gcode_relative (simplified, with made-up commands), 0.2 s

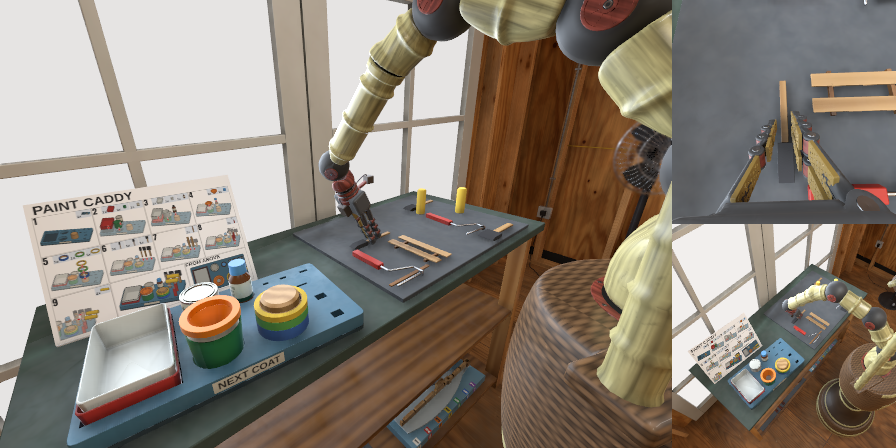R 669 184 881, 19 -45 -87, -92 -38 -1, 24. Base. Camera -153 516 1278, 89 -24 -38, -27 -96 -4

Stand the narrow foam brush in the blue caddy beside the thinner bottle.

G91 G1 X0.0 Y0.0 Z0.0 A0.0 B0.0 C0.0 S0.0
